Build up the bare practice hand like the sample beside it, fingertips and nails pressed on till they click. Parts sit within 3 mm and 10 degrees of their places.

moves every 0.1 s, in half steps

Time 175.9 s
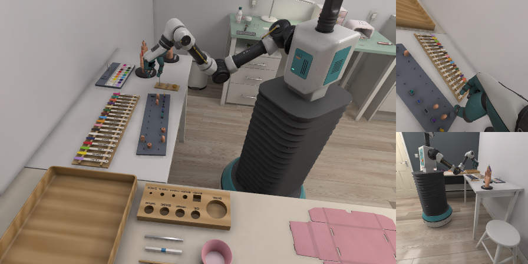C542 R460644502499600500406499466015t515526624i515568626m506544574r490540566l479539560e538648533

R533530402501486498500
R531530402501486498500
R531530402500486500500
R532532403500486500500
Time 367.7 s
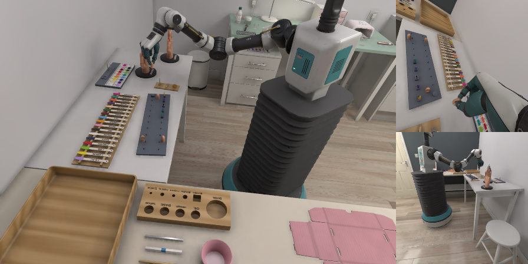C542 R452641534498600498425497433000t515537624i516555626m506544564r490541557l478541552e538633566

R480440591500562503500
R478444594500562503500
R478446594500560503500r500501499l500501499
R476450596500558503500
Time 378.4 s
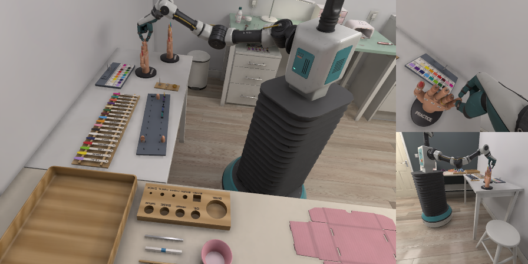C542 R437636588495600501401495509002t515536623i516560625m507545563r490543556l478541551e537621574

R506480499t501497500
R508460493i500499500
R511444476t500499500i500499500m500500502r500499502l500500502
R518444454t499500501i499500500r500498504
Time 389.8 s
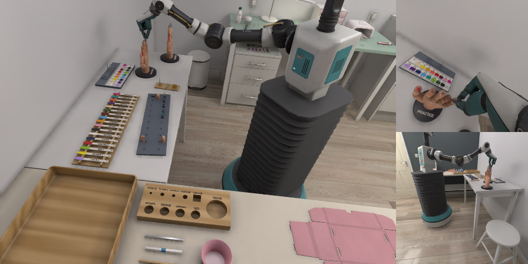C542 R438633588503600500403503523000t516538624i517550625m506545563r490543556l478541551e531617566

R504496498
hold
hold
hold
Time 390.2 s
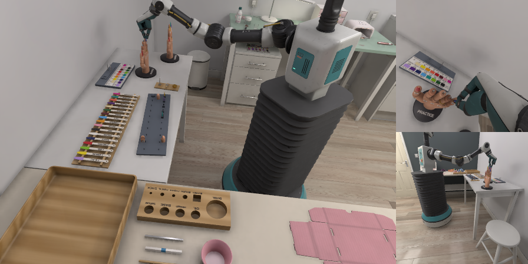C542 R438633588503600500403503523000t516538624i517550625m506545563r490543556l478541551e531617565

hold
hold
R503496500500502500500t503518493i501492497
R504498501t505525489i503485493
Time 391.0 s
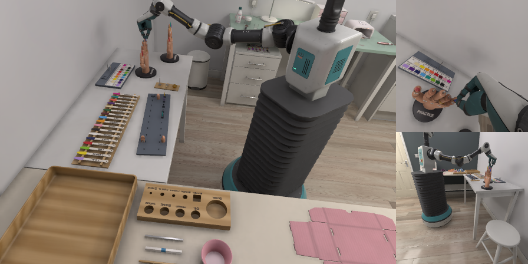C542 R438633588502600501403502524000t516541623i518552625m506545563r490543556l478541551e532617566

Ri503480491
hold
R502512497t502521491i503477489
R501502498
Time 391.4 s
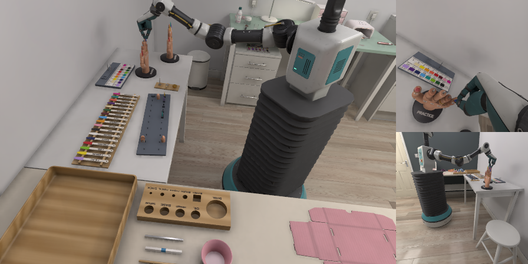C542 R438633588502600500403502524000t515541623i517552625m506545563r490543556l478541551e532617566

R501498498
R502494497
hold
R505494496
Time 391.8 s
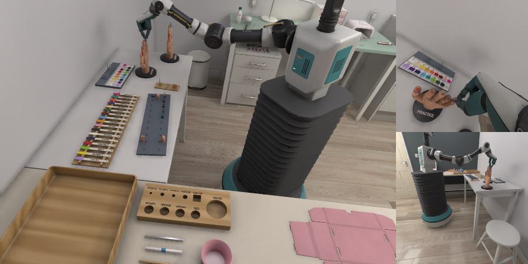C542 R438633588503600500403503524000t515540624i517551625m506545563r490543556l478541551e531616565

hold
hold
R506496499t502517494i502484493
R506498499t501506498i501494498
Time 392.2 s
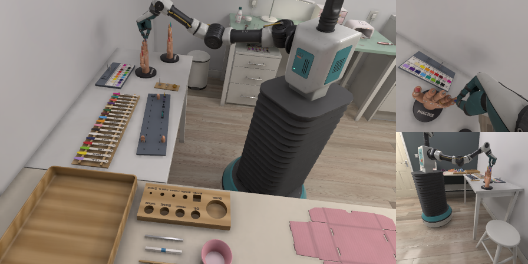C542 R438633588503600500403503524000t515540624i518551625m506545563r490543556l478541551e531617565

Rt500499500i499501500
Rt500496500i498503500
R503500500t500495500i499505500
Rt500492500i498509499m500499505r500498503l500500503
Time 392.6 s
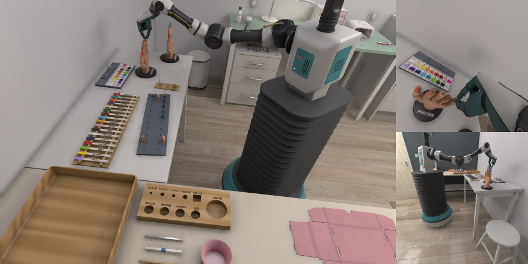C542 R438633588503600500403503524000t515537624i518554625m506545563r490543556l478541551e531617565

Rt500494500i498510499m500499506r500499503l500499503
Rt500498501i498507500m500500504r500498506l501498506
R505486496i499501501m500498504r500500504l501499503
R506470495500496500500t500501500m500499504r500500504l500500503
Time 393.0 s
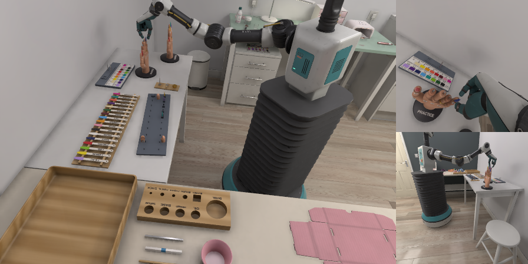C542 R438633588503600500403503524007t515532625i515563625m506543569r490541562l478540556e531617565

R510460480500490500500t500498500i500501500m500499504r500500502l500500502
R518460458500482500500i500501500r500500502
R526470431500472503500m500501502r500500502
R533484412500462503500l501500501
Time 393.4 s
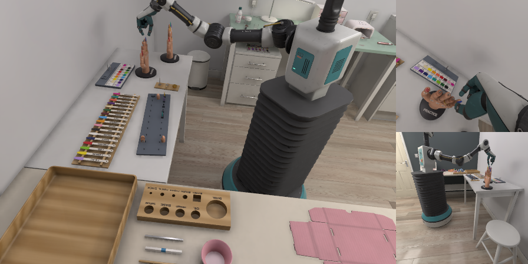C542 R440626580503600501401502512008t515530625i516564626m506543573r490541564l478540558e531617566

R538502403499454502500r500499501
R537514397498450499500
R537522397498448499500r500499501
R536528399497444500500
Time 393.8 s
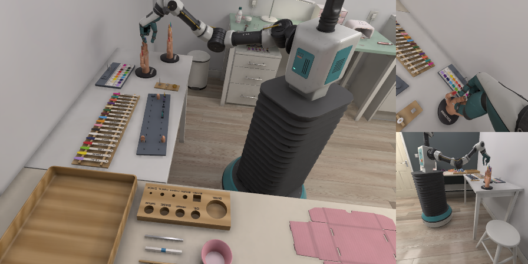C542 R447629560502600502402502478009t515530625i515564626m506543574r490540566l479540559e536624570

R537534400497442500500
R535538403497442500500
R534544405497442500500
R532548406497442500500
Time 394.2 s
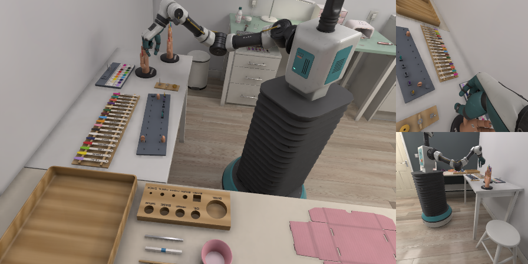C542 R454637541501600502419502442009t515530625i515564626m506543574r490540566l479540559e538629570

R531554408497444500500
R530556412497448500500
R528564418497452500500
R527570427498456499500
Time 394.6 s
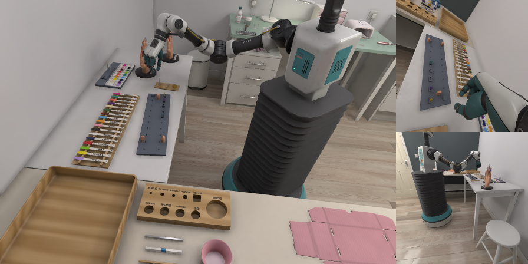C542 R459649522500600501446500416009t515530625i515564626m506543574r490540566l479540559e539637562

R522572439500464500500
R516566457499474502500
R511558473499484502500
R507544488
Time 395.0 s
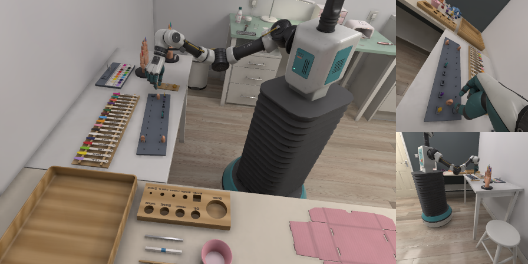C542 R462664513500600500464500407009t515530625i515564626m506543574r490540566l479540559e541644555

R504530495500498500500
R503514500
R503504500
hold
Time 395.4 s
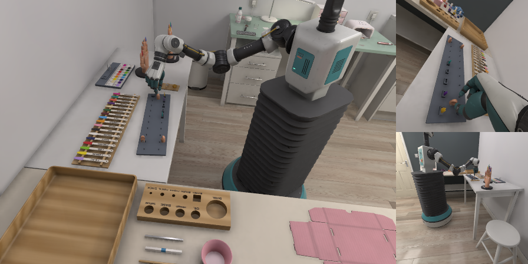C542 R463668512500600500465500406009t515530625i515564626m506543574r490540566l479540559e542645554

hold
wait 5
R501506498500502500500
R501518498
R501524498500502500500
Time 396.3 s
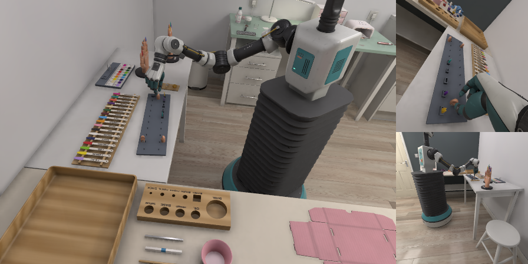C542 R462671512500600500464500407009t515530625i515564626m506543574r490540566l479540559e542646554

R501520498t500506500i500494500
R501512498
R503506500t500506500i501493500
Rt500506500i501493500
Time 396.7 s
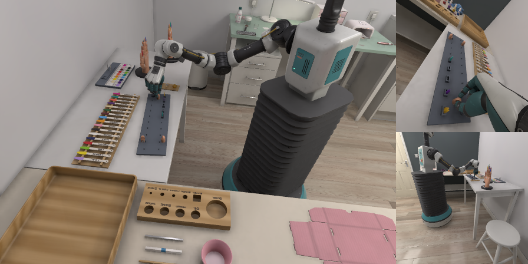C542 R462674512500600500464500407000t515535625i516558626m506543574r490540566l479540559e543647553

Rt500502500i501496500
Rt501507498i501492497r500500499
Rt501513495i502486494m500500497r500500497l500500498
R502496501t502518493i503482492
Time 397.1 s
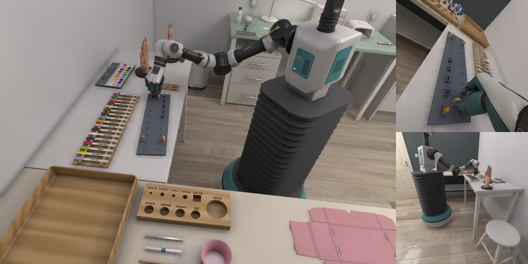C542 R462674512500600500464500407000t515537625i516556626m506543573r490540565l479540559e543647553

R501480506500504500500m500500497r500500497l501500497
R497460513500510500500t502519493i503482493m500500497r500500497
R491436531499522502500m500500497l501501498
R485424549499530502500m500500497r500500497l500500498
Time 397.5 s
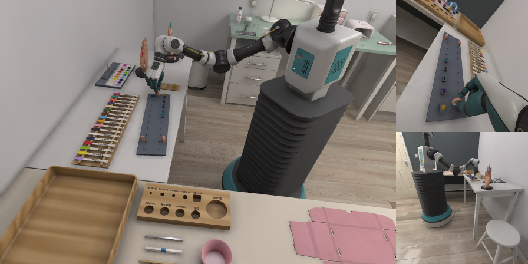C542 R461668515500600500457500410000t515537624i516556626m506544569r490540562l479540555e542645556

R478416567499540502500
R476416573499546502500m500500497r500501497l500500498
R475418574499550502500
R475422574499552502500m500500497r500501498l500501498
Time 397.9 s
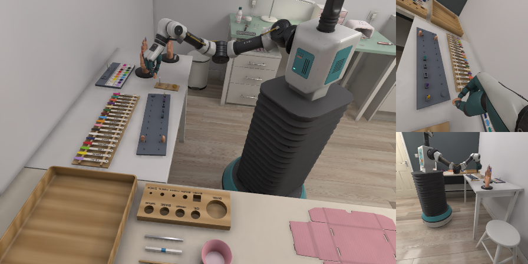C542 R456652529499600499432498427000t515537624i516556626m506544566r490541558l479540553e541637567

R475424577500554503500
R474424579500556503500m500501498r500501498
R475428582500556503500
R473430583500556503500r500501499l500501499
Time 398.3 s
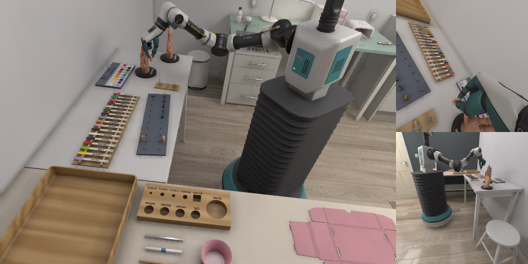C542 R450637546497600499409497459000t515537624i516556626m506545564r490542557l478541552e540630573

R473432583502556504500
R473434583502554504500
R471440586500550503500
R471448589502546501500
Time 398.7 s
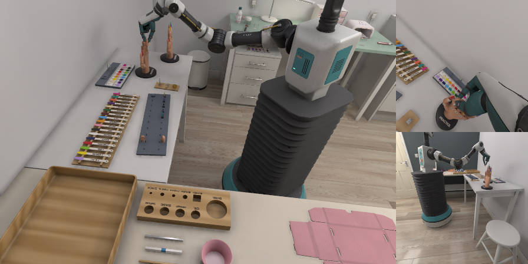C542 R443624564495600501400495496000t515537624i516556626m506545563r490542556l478542551e535624569

R472462588502540501500
R474478579503532502500
R479504562503522502500
R487528543503514502500
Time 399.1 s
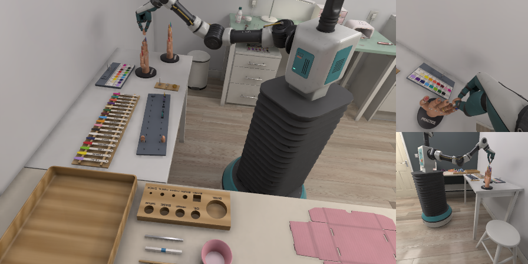C542 R438619579495600502402494518000t515537624i516556626m506545563r490542556l478542551e531617564

R496538522
R499532507
R503518500
R504508498
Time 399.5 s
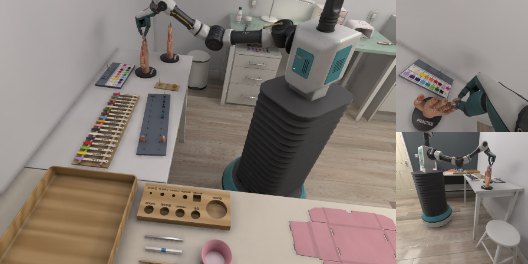C542 R436627583494600503403493522000t515537624i516556626m506545563r490542556l478542551e533620566

R504500498500500500500
R504498498
hold
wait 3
Rt503518493m500500499r499501499
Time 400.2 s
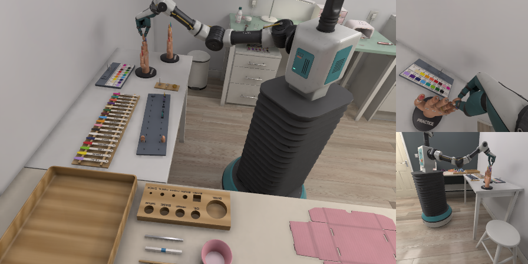C542 R436628583494600503403494522000t515537624i516556626m506545563r490542556l478542551e533620566

hold
hold
R507500498497502498500t503522491i504477490
R507502498495502496500t504523491i505476489
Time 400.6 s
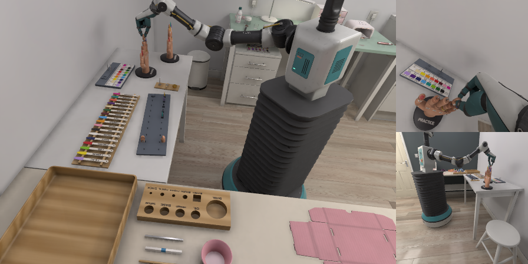C542 R437628583495600502403495523000t515538624i517556626m506545563r489543556l478542551e533620566

R507504498497502498500
R504508498
R504518498
R506528499
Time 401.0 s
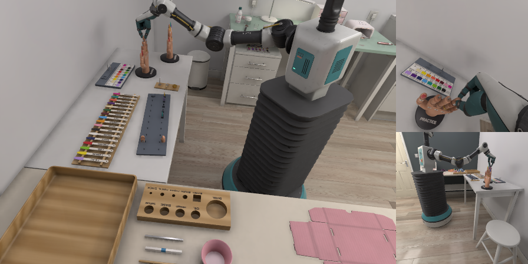C542 R437631583495600501403495524000t515538624i516556626m506545563r489543556l478542551e533620567

R506532499
R503536500
R501528498t502522491
R501526498
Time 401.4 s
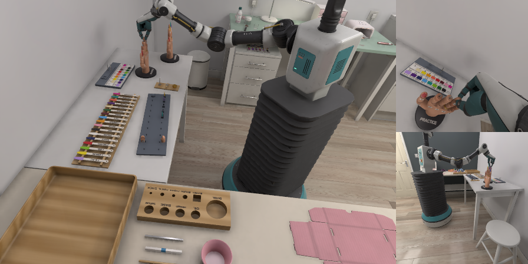C542 R437632583494600501403494524000t515539624i516557626m506545563r489543556l478542551e534622568

R501516498
R501502498
R501496498
R501492498
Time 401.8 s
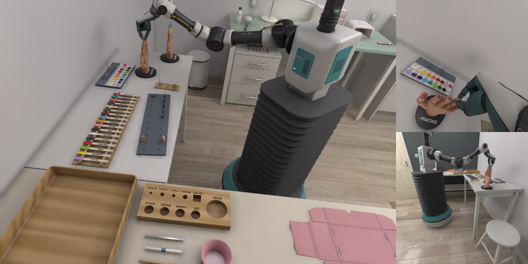C542 R437632583496600501403496524000t515538624i516556626m506545563r489543556l478542551e533621567

R504492498
R504492498500500500500
hold
hold
R506494499t502518493i503482493
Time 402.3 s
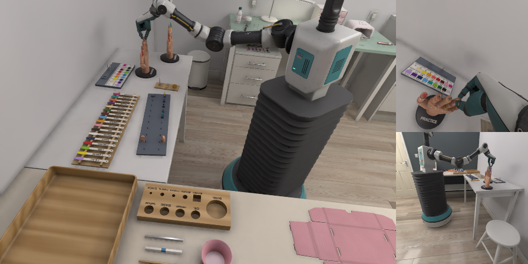C542 R437632583496600501403496524000t515538624i516556626m506545563r489543556l478542551e533621567

R506498499t501506498i501494498
Rt500499500i500501500
Rt500497500i500503500
Rt500495500i499504500
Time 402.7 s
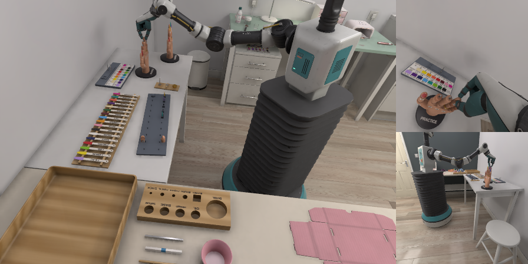C542 R437632583496600501403496524001t515535625i516559626m506545563r489543556l478542551e534621567

Rt500493500i499506499m500499505r500498504l501498503
Rm500499504r500499503l500499503
Rt500498500i500502500m500499508r500498507l501498505
R504486498m500500504r500499504
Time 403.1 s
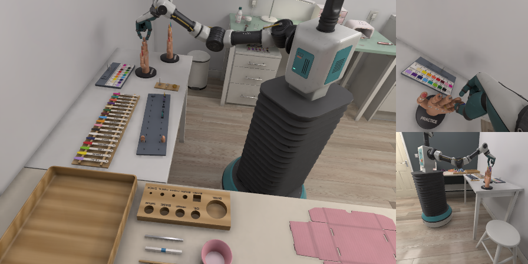C542 R437632583496600501403496524009t515530625i515564626m507543569r490541561l478540555e534621567

R504470495t500501500m500501504
R512462481t500502500i500498500m500499503r500500504l501500504
R521466460500498500500m500499503r500500502l500500502
R532482439m500500502r500500502l500500502
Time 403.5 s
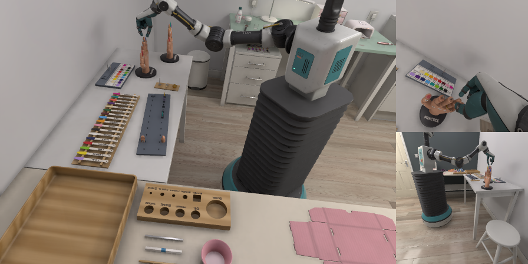C542 R439626578496600501403496523006t515532624i515562626m507543573r490540565l478539559e533620566

R540502419m500501502r500500501
R545518406500498497500
R545530403500496497500
R544536405500496497500
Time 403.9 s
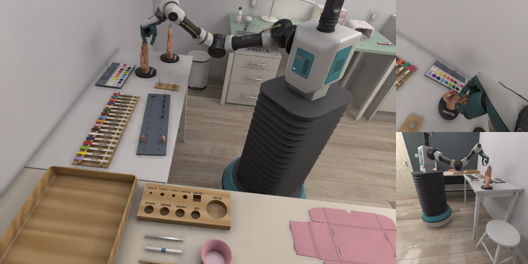C542 R447630559497600501402497521006t515532625i515561626m507544575r490540566l478539559e536629566

R545542406498496499500
R544542408498496499500
R543544412500496497500
R543548409500496497500
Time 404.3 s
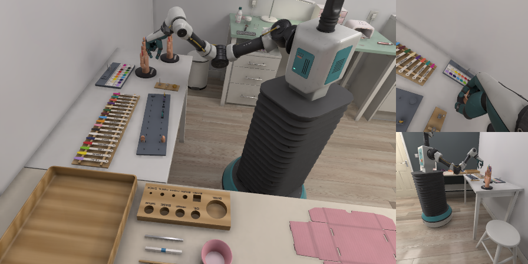C542 R456640541498600501402498519006t515532625i515561626m507544575r490540566l478539559e540641559

R540550412500496497500
R540552412498496499500
R541554415498496499500
R541556418
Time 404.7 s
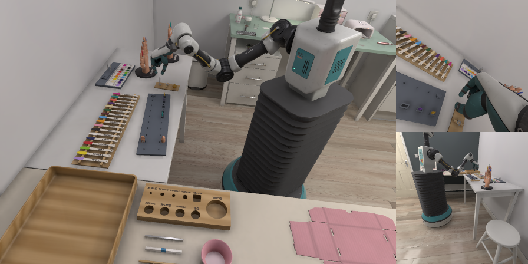C542 R464652523499600500401499516006t515532625i515561626m507544575r490540566l478539559e545653545

R537558423500498497500
R531558431
R526552444501498498500
R521544460500498500500
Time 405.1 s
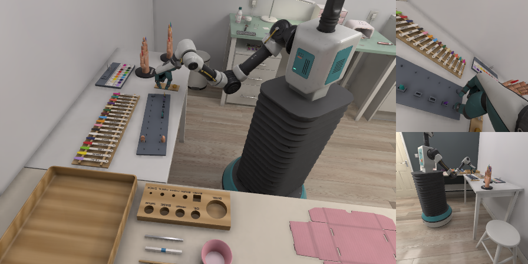C542 R469662511500600500401500516006t515532625i515561626m507544575r490540566l478539559e553661531

R513534477
R506522492
R504512498
hold
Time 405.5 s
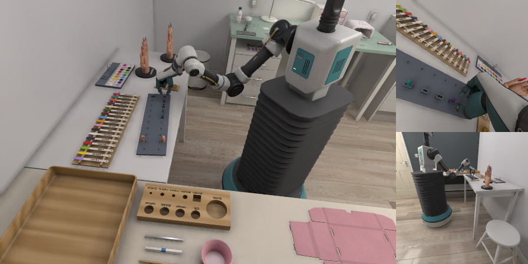C542 R471668508500600500401500515006t515532625i515561626m507544575r490540566l478539559e557664529

hold
R501496498
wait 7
R502496501
hold
hold
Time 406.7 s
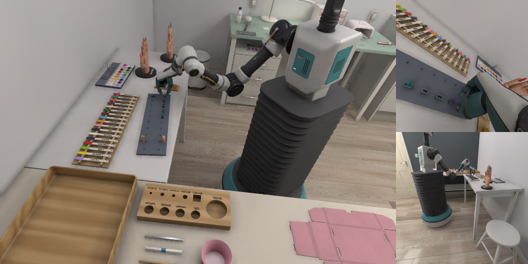C542 R470669508500600500401500515006t515532625i515561626m507544575r490540566l478539559e557664529

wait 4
R502506497
R501516496
R502522497
R504518498t500505500i501494500
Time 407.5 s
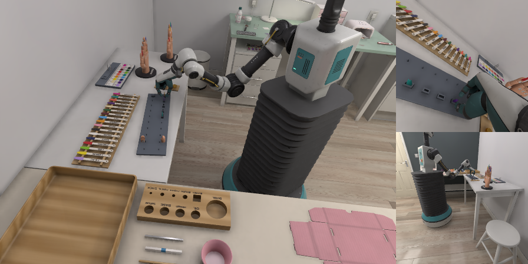C542 R470672508500600500401500515006t515532625i515561626m507544575r490540566l478539559e558665529

R504512498
R503504500t500505500i501493500
R501500498t500505500i501493499
Rt500505500
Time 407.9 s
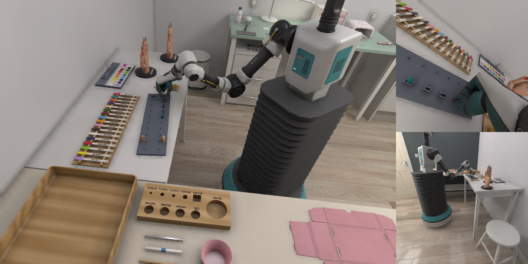C542 R470674508500600500401500515000t515537625i517554626m507544575r490540566l478539559e560665529

Ri500497500
R503496500t500504498i500495498m500500499
Rt501508496i502490496m500500497r500500498l501500498
Rt501512495i502488495r500500497
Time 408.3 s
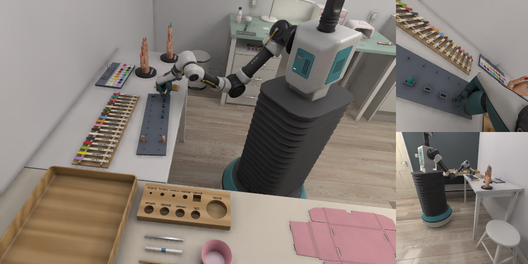C542 R470674508500600500401500515000t515538625i517551625m507544573r490540565l478539559e560665529

R503494500i502491496m500500497l501501497
R503486500m500500497r500500497
R503474500i501493497m500500497r500500497l501500498
R501458506t502513496m500500497l500500498
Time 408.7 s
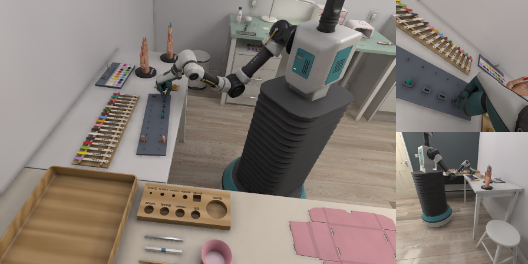C542 R470672508500600500401500515000t515537624i518549625m507544569r490540561l479540556e559665529

R499446514m500500497r500500497l500500498
R491432534
R485424552500500503500m500500497r500501497l500501498
R478422567
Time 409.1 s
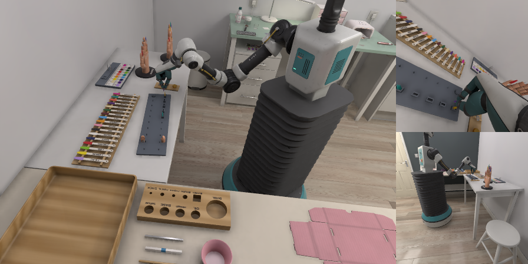C542 R468660514499600500401499515000t515537625i517549625m507544566r490540558l478540553e552660535

R477426576500500503500i501494497m500500497l500501498
R476430580500500503500
R476436580499500504500m500501498r500501499l500501499
R473438583
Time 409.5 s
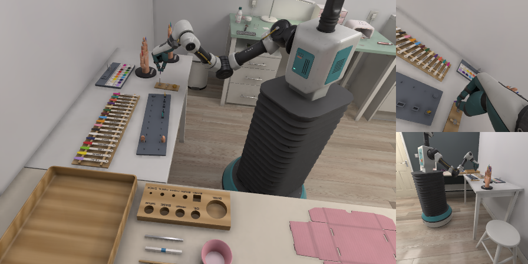C542 R463646530497600500401497515000t515537625i517549625m507544563r490541557l478541551e545650552

R472440585500500503500
R472444585502500504500t503514495r500501499
R472444585501500506500
R471448586
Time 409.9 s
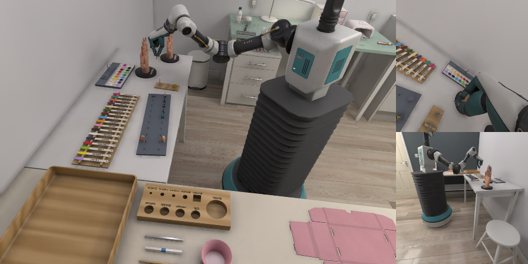C542 R457637545495600501401495515000t515537624i517549625m507545562r490542556l478542551e543636570

R468448589499500504500
R467452588
R465456587502500504500
R465462584
